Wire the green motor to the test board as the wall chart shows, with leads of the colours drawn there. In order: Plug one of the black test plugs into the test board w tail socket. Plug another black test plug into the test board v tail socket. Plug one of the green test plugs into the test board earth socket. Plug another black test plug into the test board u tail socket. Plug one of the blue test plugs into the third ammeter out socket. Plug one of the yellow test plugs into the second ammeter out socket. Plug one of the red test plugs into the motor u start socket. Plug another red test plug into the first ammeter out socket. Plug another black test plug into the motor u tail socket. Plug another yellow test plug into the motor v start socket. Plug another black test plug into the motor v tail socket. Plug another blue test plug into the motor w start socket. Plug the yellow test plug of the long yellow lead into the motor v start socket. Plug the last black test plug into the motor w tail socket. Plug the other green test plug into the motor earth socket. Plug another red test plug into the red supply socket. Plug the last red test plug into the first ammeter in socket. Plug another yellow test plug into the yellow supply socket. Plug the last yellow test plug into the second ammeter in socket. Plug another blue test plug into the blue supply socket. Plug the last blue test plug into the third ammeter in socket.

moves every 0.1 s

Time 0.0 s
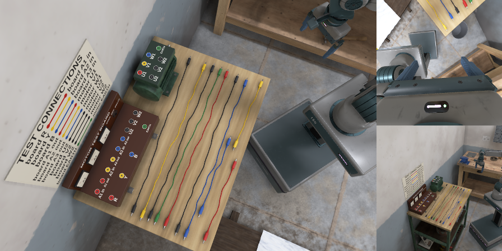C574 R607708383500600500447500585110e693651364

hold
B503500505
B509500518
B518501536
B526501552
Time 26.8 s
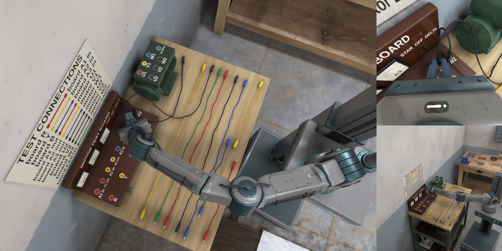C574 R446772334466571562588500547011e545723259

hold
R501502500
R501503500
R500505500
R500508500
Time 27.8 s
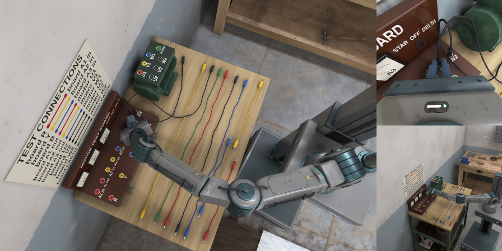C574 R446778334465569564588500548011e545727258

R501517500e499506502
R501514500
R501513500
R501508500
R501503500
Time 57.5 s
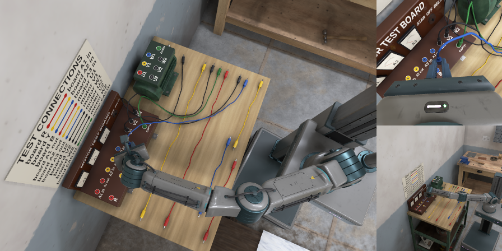C574 R447765308476580555591499541011e547718255

R472507524511493506500
R483513513506495504500
R492515506503498503500
R498512501
R500508499
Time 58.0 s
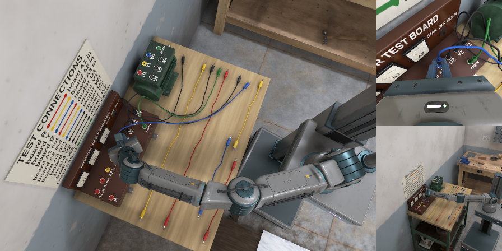C574 R439771315467571562588500547011e544727259

R500503500
R500501500
hold
hold
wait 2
R500501500
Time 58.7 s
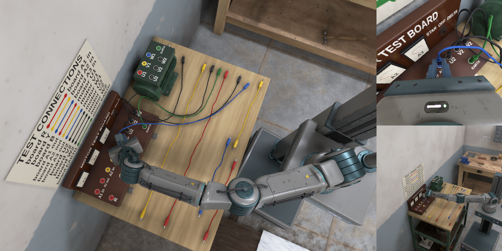C574 R439772315466571562588500547011e544727259

R500503500
R500505500
R500507500
R500510500
R500512500
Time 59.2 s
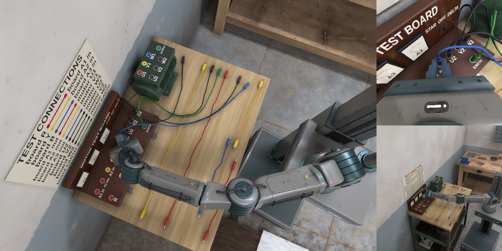C574 R439775315466571562588500547011e544729259

R500513500
R500516499
R500516499
R500517499
hold
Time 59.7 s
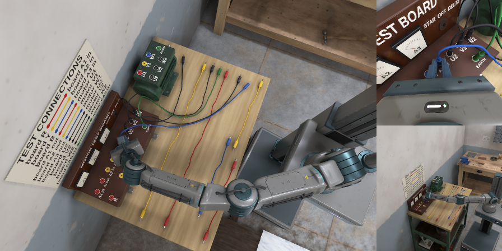C574 R439779316465569564588501547011e544731258

hold
R500507499
R500502500
R501501500
hold
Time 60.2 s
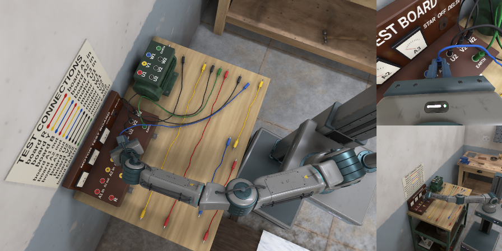C574 R438779316466570563588500547011e544731258

R501501499
hold
R501501499499500499512
hold
R500500499
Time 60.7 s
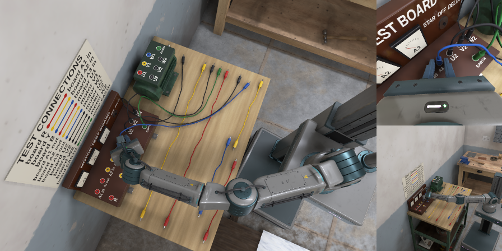C574 R439779315466571562588500547023e544730258

hold
hold
hold
R501496498
R503491495
R506484490
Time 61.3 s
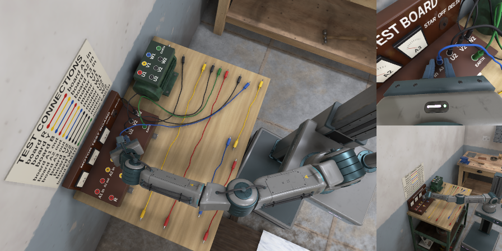C574 R439777314467571562588500547023e544729258

R510480486499501499500
R517481480494503497500
R524486476490506495500e509479487
R530493472484510494500e508480491
R533500469480513492500e506479499
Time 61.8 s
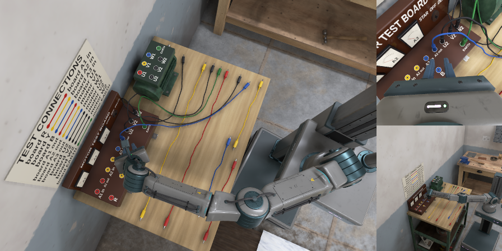C574 R450769303476581553592501540023e549718250

R531504466477514492500
R527506465475514492500
R521507464474514493500
R516506464474515495500
R510506464473515497500
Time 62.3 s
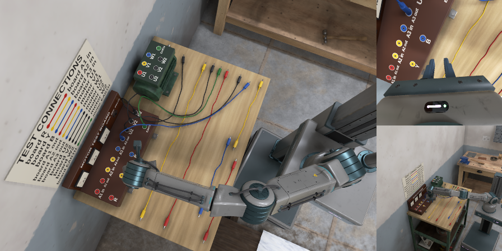C574 R463771284497599515599501515023e550709255

R504506463473514498500
R498505464473514499500
R494505464473515501500
R491505465473515503500
R491505466474514504500e500496506
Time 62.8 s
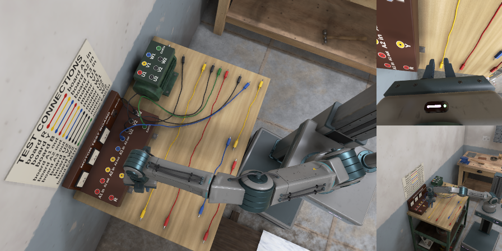C574 R462773263495594467599501488023e549706263

R495506467475514505500
R500507468476514506500
R503509474480512506500
R504514481485509505500
R503517488491505503500
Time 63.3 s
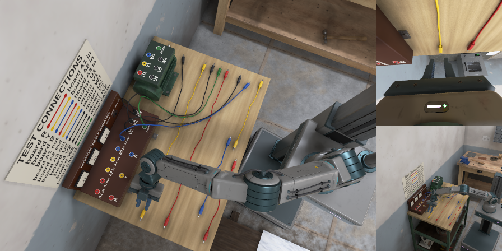C574 R462778248477574436594500466023e552700262

R502515495496502502500
R501511499
R500506500
hold
hold
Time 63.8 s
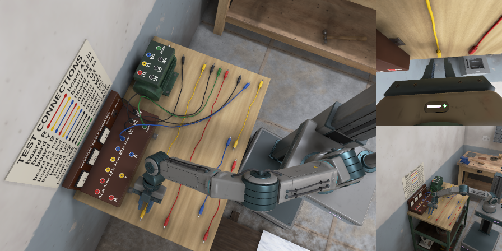C574 R463783246475571434593500465023e552701262

hold
R499501496
R497502492
R496506489500499500500
R496510489
R498513492
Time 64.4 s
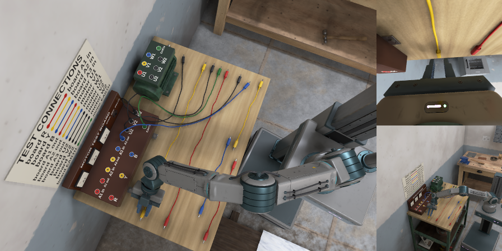C574 R461786242475571434594500465023e551704261

R499513496
R500511499
R500507501500499500500e498507498
hold
R500500500500500500500
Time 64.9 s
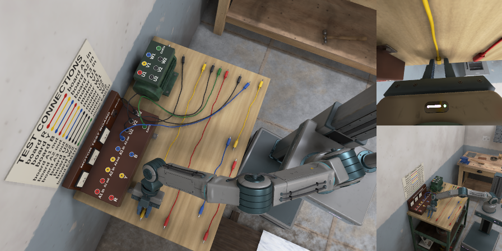C574 R461790242476571434594500466023e550707260

hold
R500500500500500500487
R500501500
hold
hold
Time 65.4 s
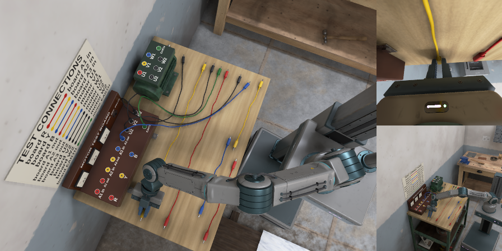C574 R461790241476571433594500466012e550707260

R501503500
R501507500
R501509500
hold
R500508500
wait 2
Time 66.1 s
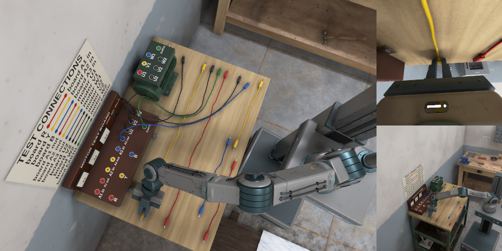C574 R461791241475570433594500466012e549708261

R500502500501500499494
R500495500501500499494
R499483501502499499494
R498472504504497499500
R496472510509493497500
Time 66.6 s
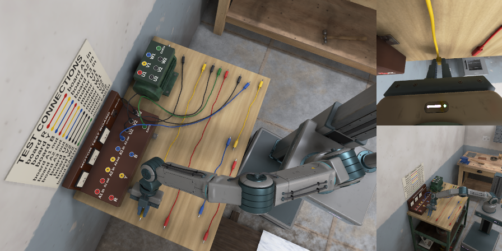C574 R460784242478573435595500468011e551705261

R496478516514490495500
R501485522519486495500
R507488527523484496500
R512490529525483497500
R514490529525483498500
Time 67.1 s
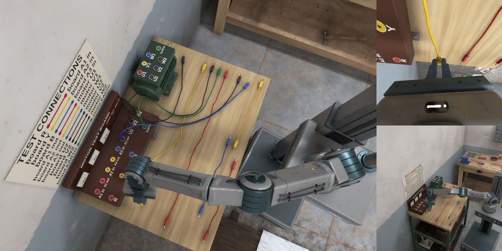C574 R462776255497593463600501493011e549708261

R512490530525483499500
R507489531525483501500e505500482
R500490531525482503500
R493490531525482504500
R485490531524483506500
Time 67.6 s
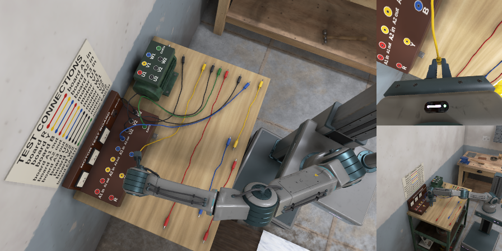C574 R464771272497600508597500526011e552708253

R477491530524483508500
R468490528524482509500
R461490527523482511500
R455491527521483512500
R453492524520483513500
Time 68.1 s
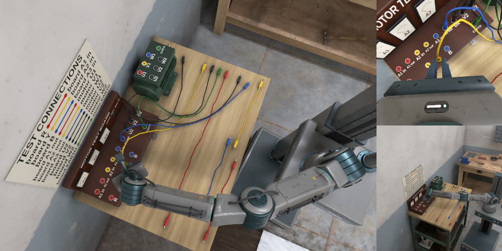C574 R446766287472586543584500555011e550715251

R458499520516485512500
R467506514512489510500
R479512509507493507500
R489516504503496504500
R497513501
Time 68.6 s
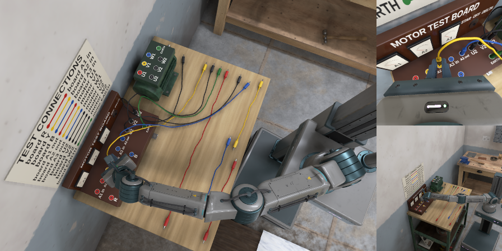C574 R431769295452571552573500569011e546724253

R500509500
hold
R500501500
hold
hold
hold
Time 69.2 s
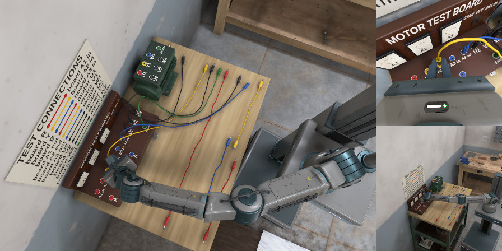C574 R431772294451571551573500569011e546725253

R500502500
R500503500
R499505500
R499507500
R500510500
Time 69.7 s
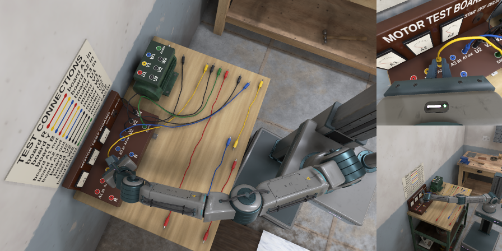C574 R430774294451571551573500569011e546727253

R500512500e501510496
R500513500e500511497
R500516499e499509499
R500516500
R500517500
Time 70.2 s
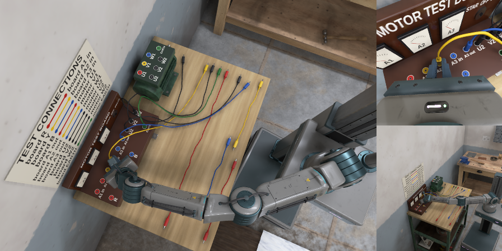C574 R430779295450569552573500569011e546731252

R500513500
hold
R500507500
R500502500
R500501500
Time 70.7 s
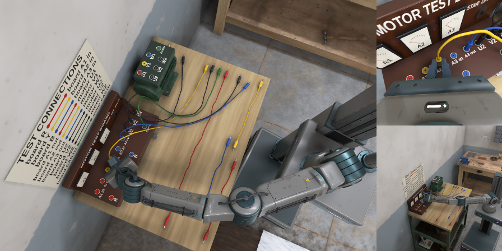C574 R430779295451570552573500569011e546730252

hold
hold
R500501499500500500512
hold
hold
